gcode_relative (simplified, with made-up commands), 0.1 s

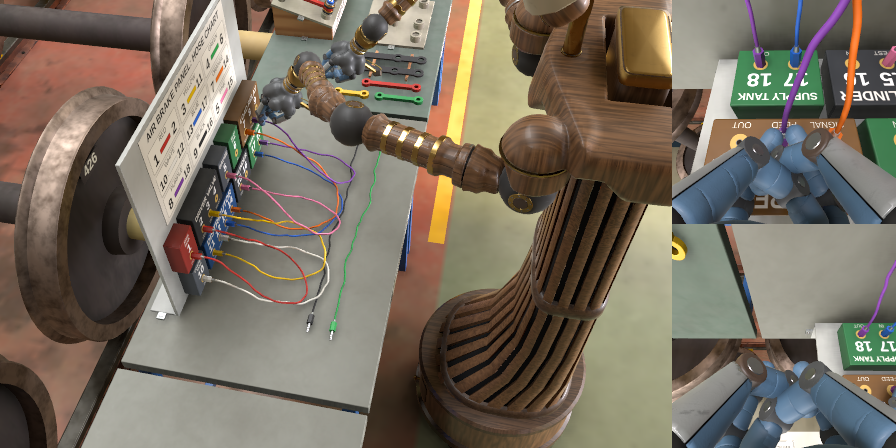R 721 -482 200, 57 0 -82, 58 71 40, 0, tips 0 28 134, -29 2 100, 0 27 179, -27 0 179. L 874 -250 208, 57 0 -82, -58 71 -40, 0, tips 0 -27 132, -29 -1 101, 4 -10 175, -9 6 178. Base. Camera 221 1337 1705, 17 -62 -77, -97 -22 -4

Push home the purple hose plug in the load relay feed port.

T1 G91 G1 X0.5 Y-0.1 Z-0.3
T2 G91 G1 X0.6 Y0.0 Z-0.8
